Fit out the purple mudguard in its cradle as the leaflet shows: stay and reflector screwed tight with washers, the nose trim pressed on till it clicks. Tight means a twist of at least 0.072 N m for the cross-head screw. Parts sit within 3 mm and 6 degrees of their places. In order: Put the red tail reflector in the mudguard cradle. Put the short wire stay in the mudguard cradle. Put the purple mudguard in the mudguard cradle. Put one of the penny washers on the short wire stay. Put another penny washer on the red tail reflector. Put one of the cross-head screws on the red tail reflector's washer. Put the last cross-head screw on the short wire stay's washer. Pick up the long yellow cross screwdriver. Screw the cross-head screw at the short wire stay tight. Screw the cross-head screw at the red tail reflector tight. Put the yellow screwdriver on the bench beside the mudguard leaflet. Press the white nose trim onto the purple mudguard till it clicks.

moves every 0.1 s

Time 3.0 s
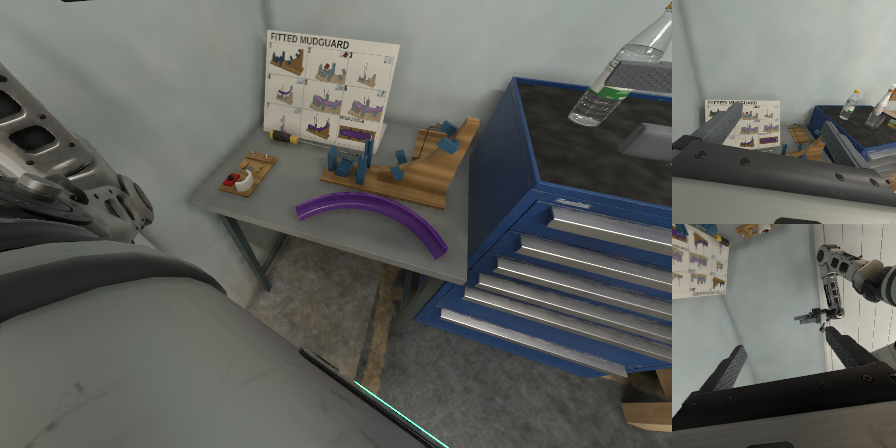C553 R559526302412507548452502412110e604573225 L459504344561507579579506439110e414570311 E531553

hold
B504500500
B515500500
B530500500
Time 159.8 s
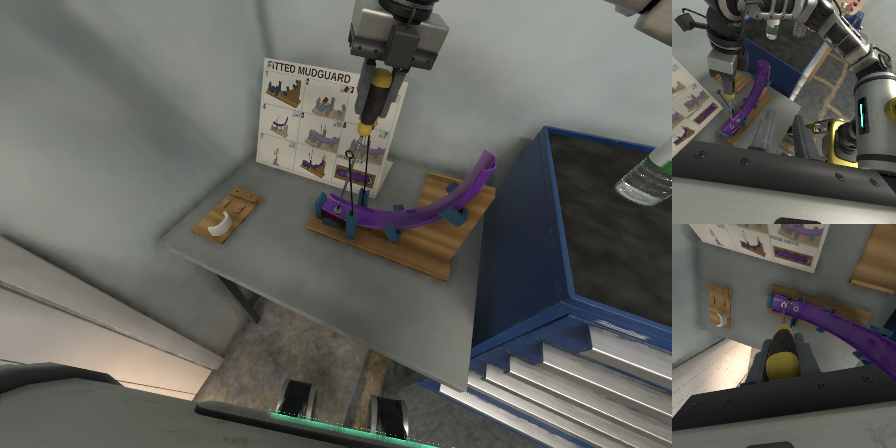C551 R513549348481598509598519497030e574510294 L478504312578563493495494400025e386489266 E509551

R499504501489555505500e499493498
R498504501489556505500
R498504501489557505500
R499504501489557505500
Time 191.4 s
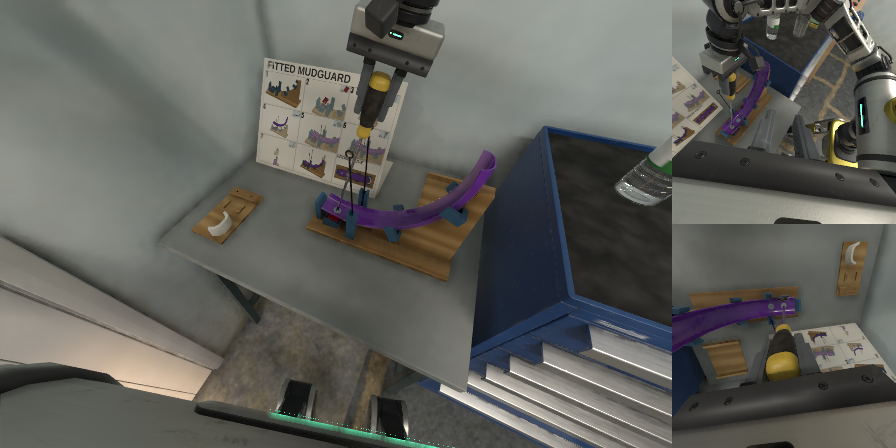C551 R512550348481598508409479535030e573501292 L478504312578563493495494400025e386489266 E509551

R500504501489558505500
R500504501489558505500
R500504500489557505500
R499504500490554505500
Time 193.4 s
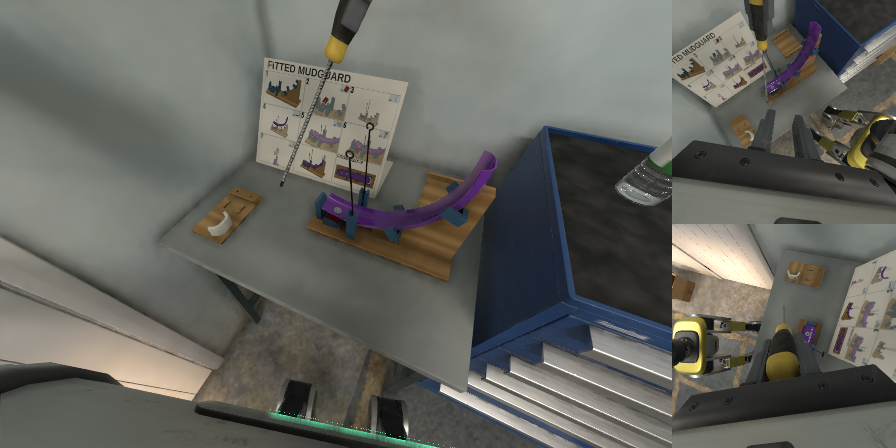C551 R500518341452587487493511599030e563494290 L463502302544582537535523409025e385485243 E509551

R467481477479503521500 L486505498508487511500
R465484476479502521500 L487506500508487510500
R463489475478502521500e507517507 L488509503509486510500
R462493474478501520500 L489510505509487510500
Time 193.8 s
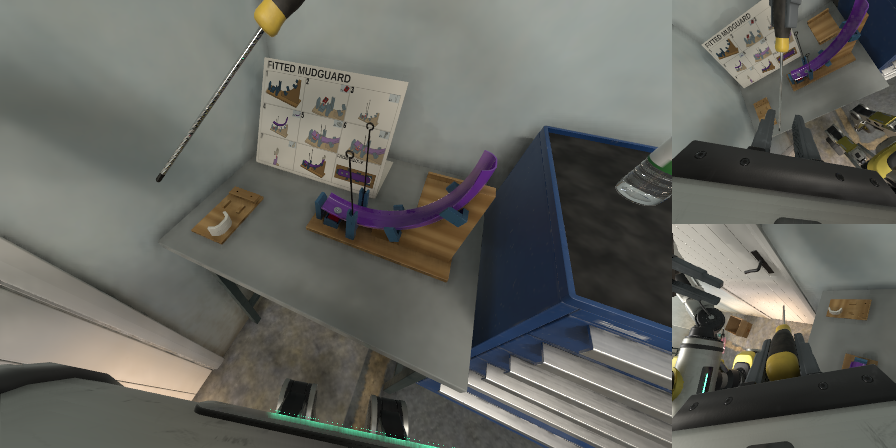C551 R485511330427559465489540591030e565500293 L457505302521581555548540422025e388481234 E509551

R461498473478500519500 L491510506507489509500
R462501474479499517500 L493510507506491507500e508492497
R471503480484499513500 L496508506504494504500e503496504
R481503488490500508500 L497505503502496502500e501498504
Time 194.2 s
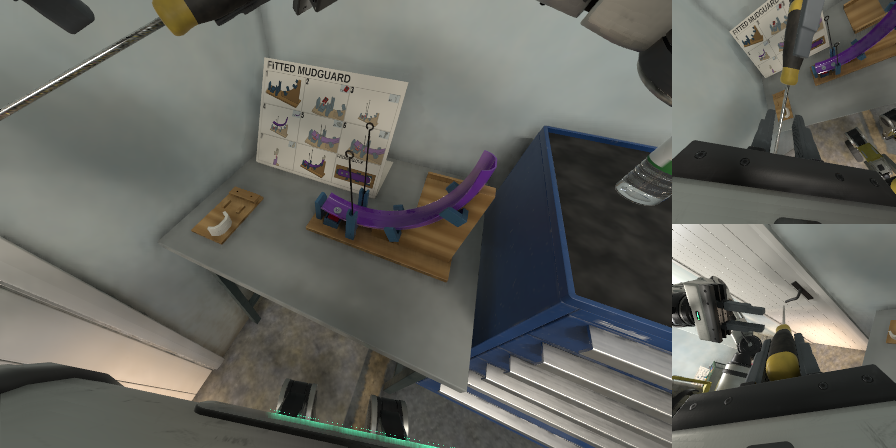C551 R469511319417527452476561576030e565512297 L454509305505577564553552433025e391478232 E509551

R491502494495500504500 Le500499502
L500500500501499501500
R500500500
hold
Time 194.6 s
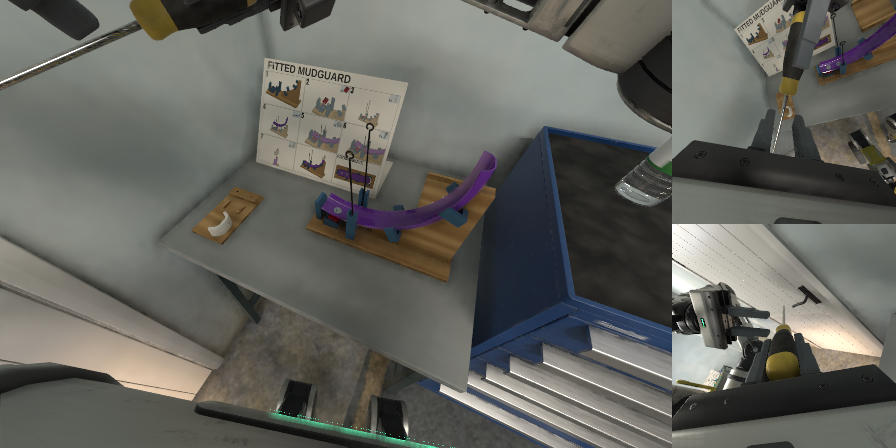C551 R467512318416522451474563573030e565514297 L454509305502576565554554435025e392478232 E509551

hold
L500504504500501500500
L500509508
L500512510499501500500
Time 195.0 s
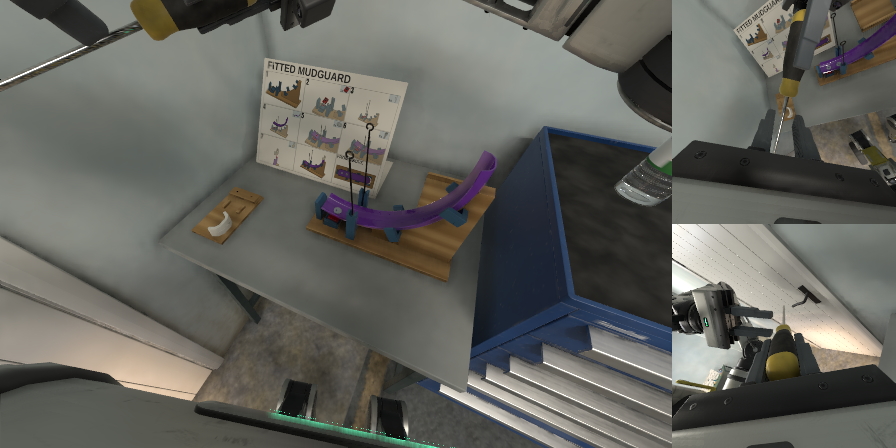C551 R467512318416522451474563573030e565514297 L454511307502576565553554435025e391478233 E509551

L500511510
L500510509
L500508507
hold
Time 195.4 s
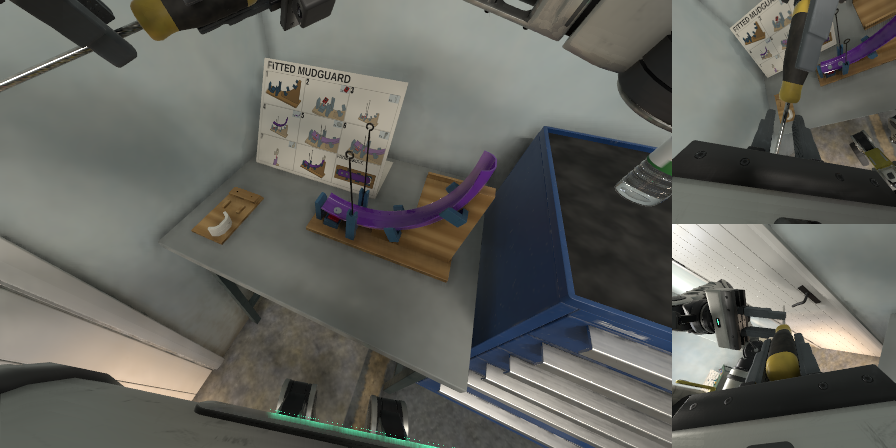C551 R467512318416522451474563573030e565514297 L454516311503576564553554434025e392477236 E509551

L500501501
hold
L500500500500500499475
hold
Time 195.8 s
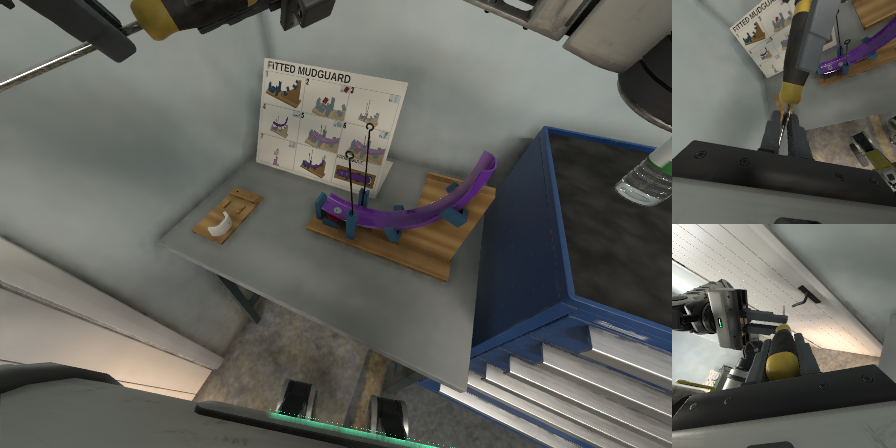C551 R467512318416522451474563573030e565514297 L454516311503576564553553434006e392477236 E509551

hold
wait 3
R500500500500500500521
hold
hold
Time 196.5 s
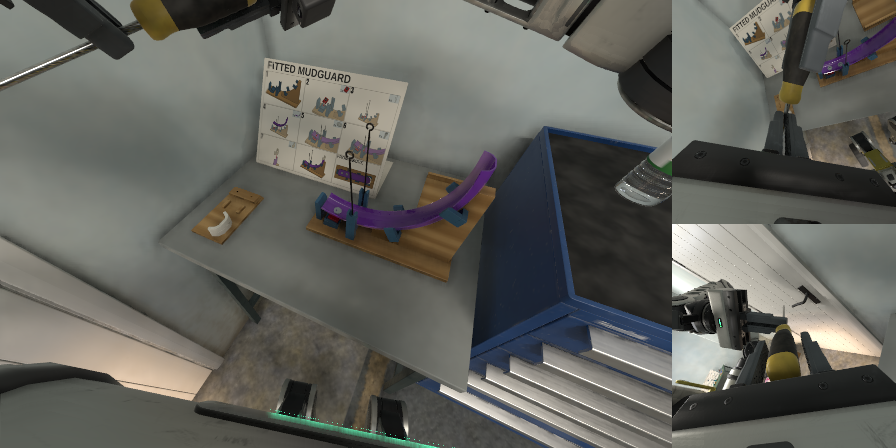C551 R467512318416522451474563573051e565514297 L454516311503576564553553434005e391477236 E509551

hold
R502499501
R507498504
R515496508
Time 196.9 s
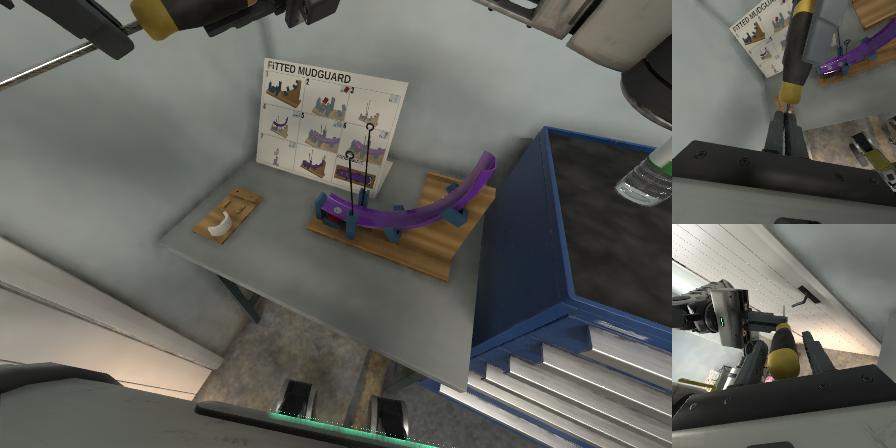C551 R469511319416522451474563573051e566514297 L454516311503576564553553434005e391477236 E509551

R523494513
R528493517
R530493518
R525494514
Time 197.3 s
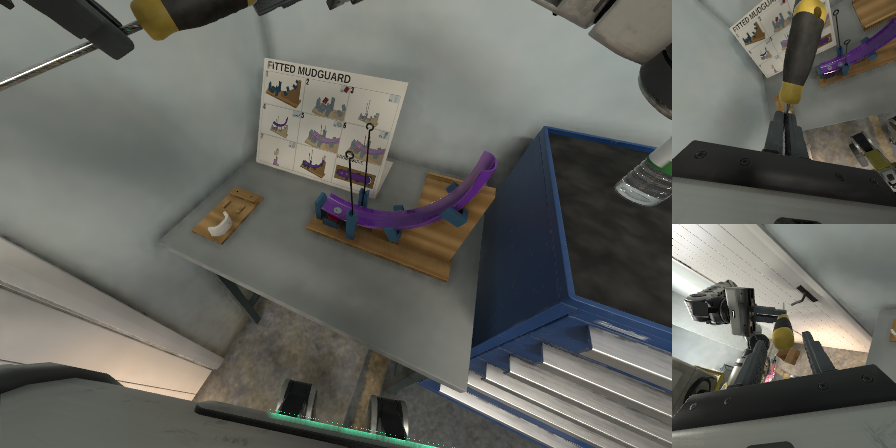C551 R481508326416522451474563573051e568513296 L454516311503576564553553434005e391477236 E509551

R517495510
R510497505
hold
hold
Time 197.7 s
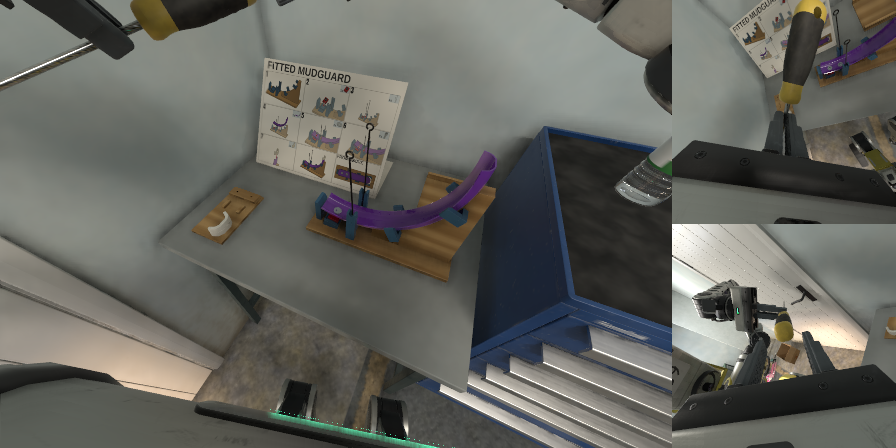C551 R485507328416522451474563573051e569513296 L454516311503576564553553434005e391477236 E509551

hold
B500500497
B500500490
B500500479
R501500501 L501500500 B500500468
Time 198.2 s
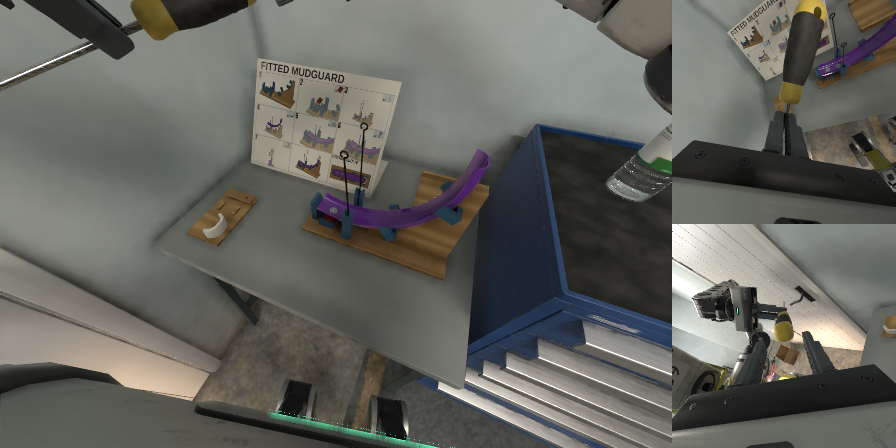C551 R485507328416522451474563573051e569513296 L454516311503576564553553434005e392477236 E509551

B500500458
R501500500 B500500449
B500500441
R501500500 L501500500 B500500434
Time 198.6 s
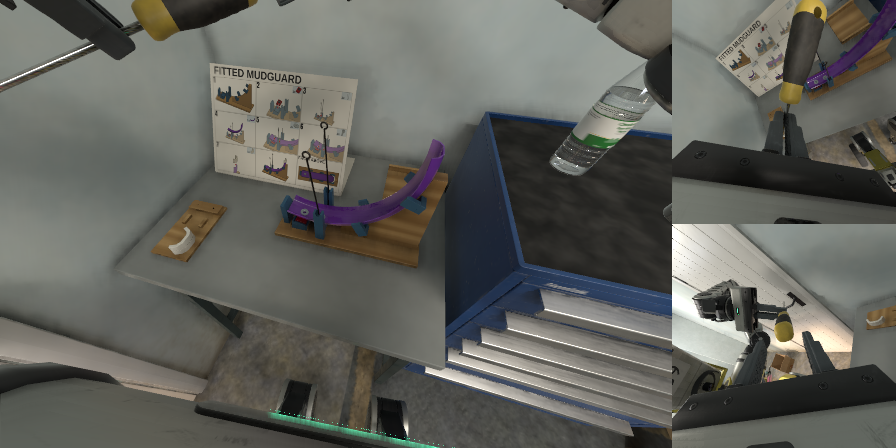C551 R485507328416522451474563573051e569513296 L454516311503576564553553434005e392477237 E509551

L501500500500501500500 B500500429
B500500425
L500499500 B500500423
B500500423
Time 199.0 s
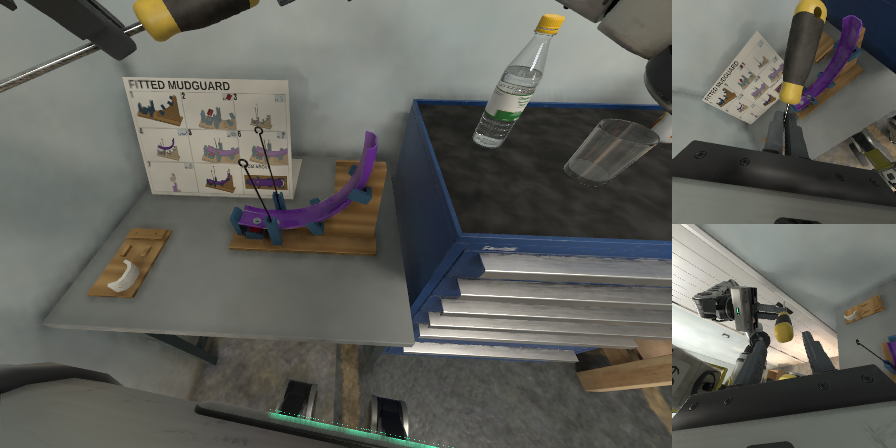C551 R485507328416522451474563573051e569513296 L454516311504577564552553433005e392477237 E509551

B500500424
B500500427
B500500431
B500500437
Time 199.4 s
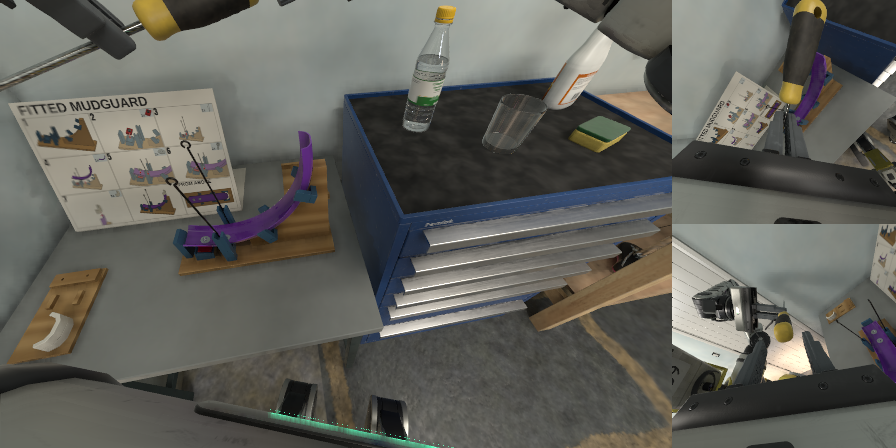C551 R485507328416522451474563573051e569513296 L454516311504577564552553434005e391477237 E509551

B500500444
B500500452
B500500461
B500500471
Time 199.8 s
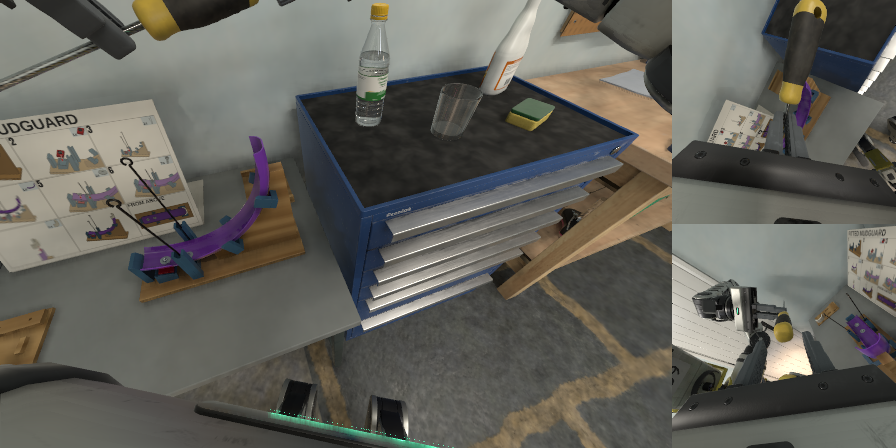C551 R485507328416522451474563573051e569513296 L454516311504577564552553434005e391477237 E509551

R499500500 L499500499 B500500482
hold
R498500499
L499500500
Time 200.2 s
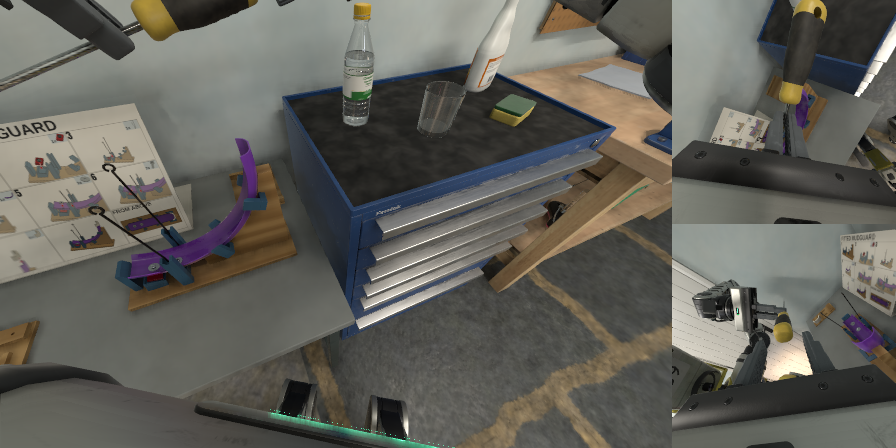C551 R485507328416522451474563573051e569513296 L454516311504576564552553434005e391477237 E509551

R500500500
hold
hold
hold
E507499
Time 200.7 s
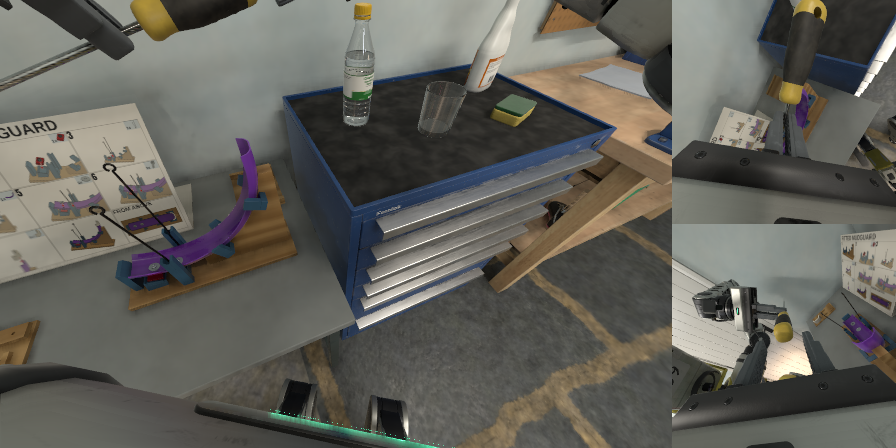C551 R485507328416522451474563573051e569513296 L454516311504576564552553434005e391477237 E509551

E530498
E563496
E596494
E620493
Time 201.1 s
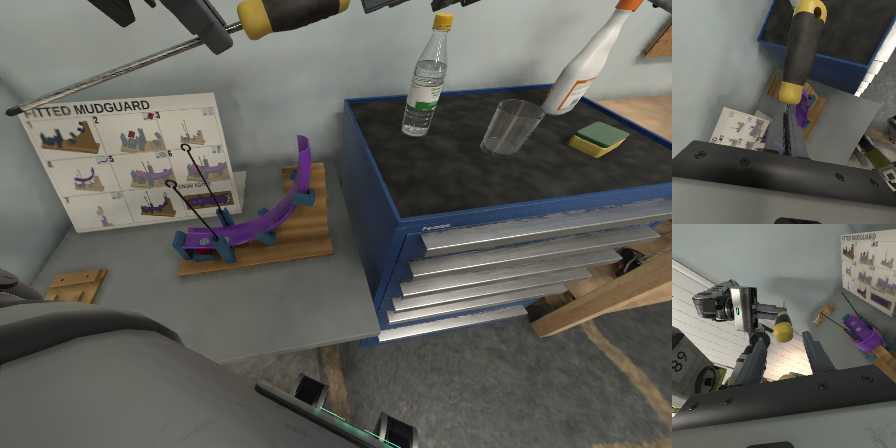C550 R513507328405522476496563577051e584513274 L478516321522576561532553421005e397478267 E525550

E630492
E625493
E604494
E570496
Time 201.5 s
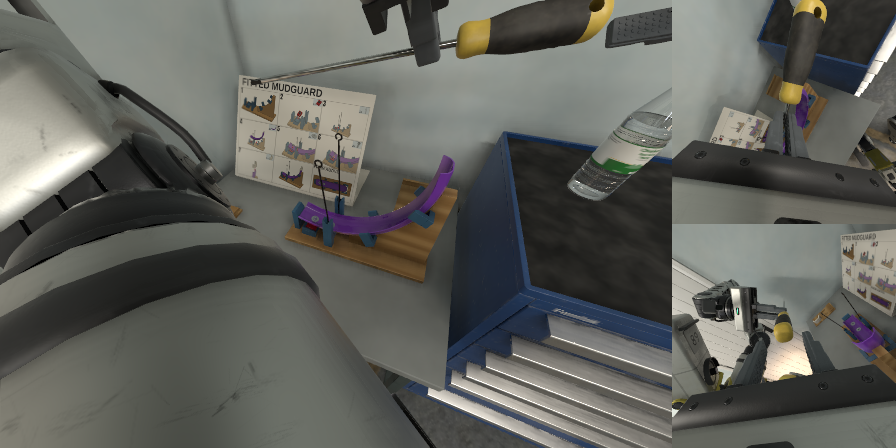C548 R559508308406522526535563569051e594514226 L525517319549576542488553416005e428478312 E555548

hold
hold
hold
hold
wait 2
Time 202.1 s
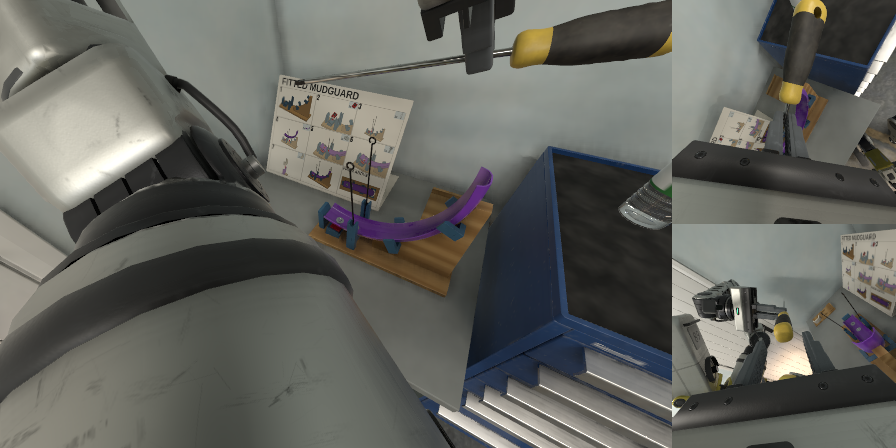C548 R565508303409522534540563566051e593514218 L532517316552576538481553417005e435478318 E560548

L499500501
L496502506498497499500
L492506513495492499500
L484510525492486498500
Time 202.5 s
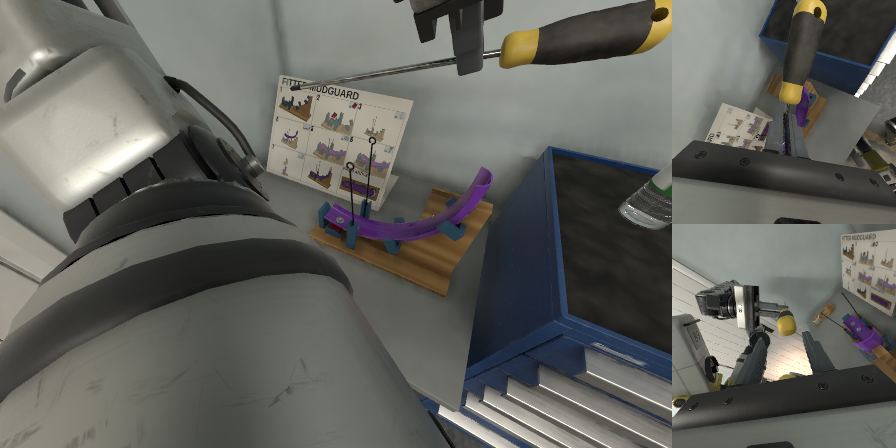C548 R565508303409522534540563566051e593514218 L531518319551577537487550415005e434481319 E560548

L477514536489480496500
L473516542487477496500
L472518545486475496500
L472519544486474496500e483529505
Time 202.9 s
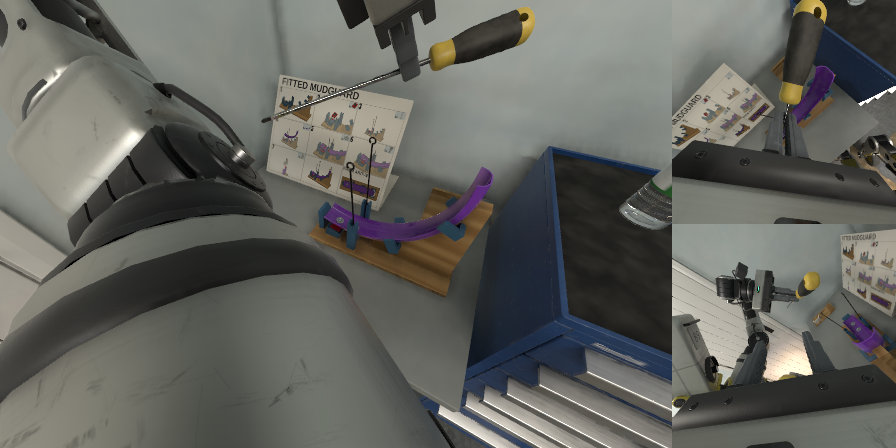C548 R565508303409522534540563566051e593514217 L520525337544582537519532407005e426495325 E560548

L472519543487474496500e484521497
L472520543488473496500e486512492
L472521542488473496500
L472521541489473497500
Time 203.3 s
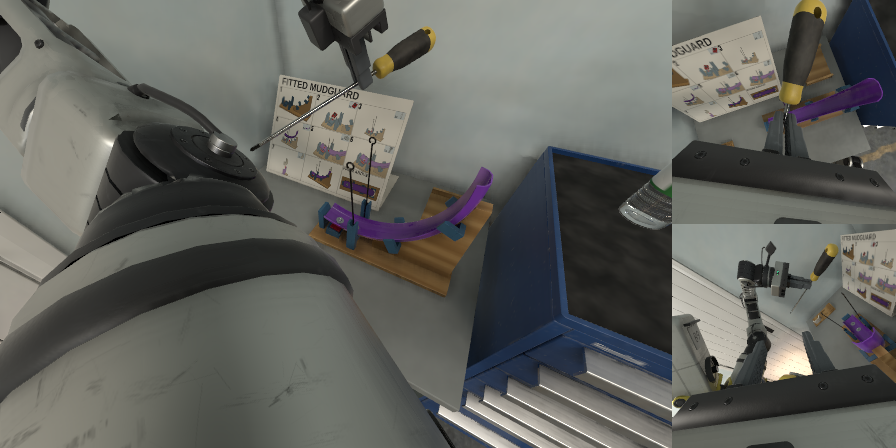C548 R565508303409522534540563566051e593514217 L508535355534587536556512418005e419502323 E560548

L473522540490472497500
L474523538490472497500
L474524537491472496500
L474525536492472497500
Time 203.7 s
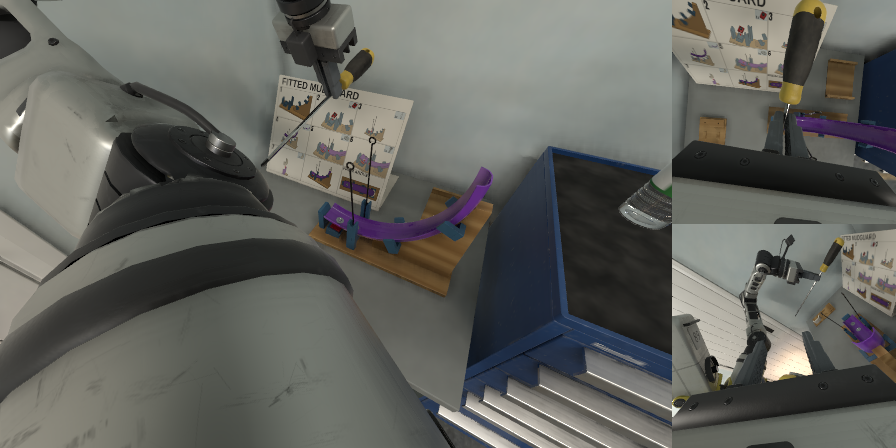C548 R565508303409522534540563566051e593514217 L497545372525591534585497447005e419501321 E560548

L474527535492472497500
L475528533493471497500
L476529531494471497500
L476531529495471498500
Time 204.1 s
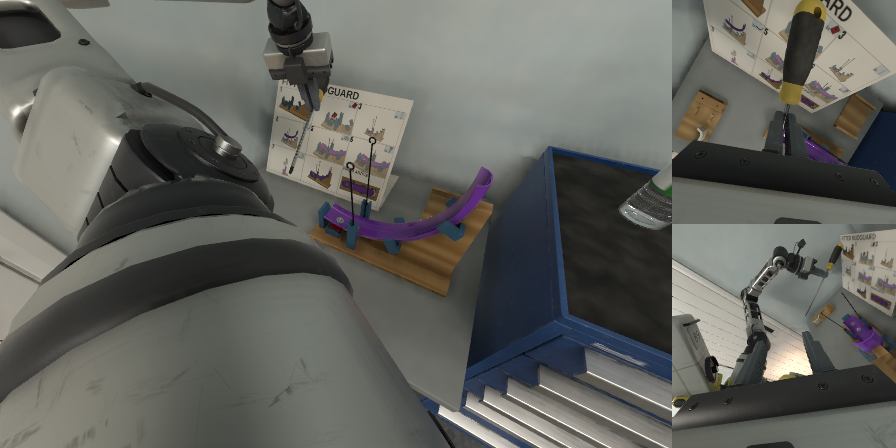C548 R565508303409522534540563566051e593514217 L486558386515594531599488489005e421501324 E560548

L477533528495471498500
L479535525496471498500
L480537521497471498500
L482540517498471498500
